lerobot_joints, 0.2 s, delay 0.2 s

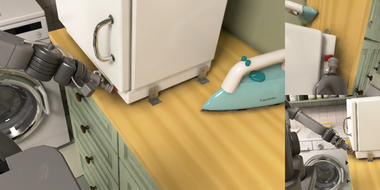R joints 153 -58 111 135 -18 10 -19, 274 -337 904, -28 -77 -57, -34 63 -70, 40. Torso joints 464. Camera -277 -56 1457, 61 -41 -68, -54 -84 3
{"j1.pos": 153.1, "j2.pos": -57.6, "j3.pos": 111.4, "j4.pos": 134.9, "j5.pos": -17.9, "j6.pos": 9.7, "j7.pos": -18.9, "grip.pos": 100, "t1.pos": 463.7}

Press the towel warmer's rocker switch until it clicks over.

{"j1.pos": 157.0, "j2.pos": -58.0, "j3.pos": 112.2, "j4.pos": 132.8, "j5.pos": -18.5, "j6.pos": 9.1, "j7.pos": -19.8, "grip.pos": 100, "t1.pos": 463.6}
